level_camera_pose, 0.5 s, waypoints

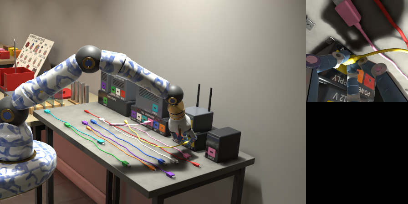R 161 617 1563, 25 88 39, -84 0 54, 10, tips 0 -21 144, -6 -1 143, -12 -4 149. Base. Camera 653, 2 28 96, 100 -6 0
R540654641525588539416500554010t500500500i500500500m500500500 B500500500

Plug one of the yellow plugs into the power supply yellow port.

R539654640521590539412500548052t500533479i466478453m552480440 B500500501
